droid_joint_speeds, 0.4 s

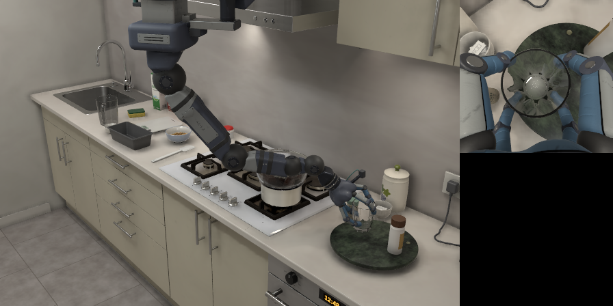R joints -13 31 61 -1 -46 135, 638 148 996, 70 17 -69, -31 -80 -51, 82, tips 0 -50 146, 44 1 146, 0 47 147, -49 0 146. Torso joints 536. Base. Camera 688 -1461 1903, -29 87 -40, 95 31 -1

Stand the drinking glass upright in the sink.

[0.00, -0.03, 0.22, 0.00, -0.18, 0.00, 0.56, 0.000, 0.000, 0.000, 0.000, 0.000, 0.000, 0.000, 0.000, 0.000, 0.000, 0.000, 0.000, 0.000, 0.000, 0.000, 0.000]
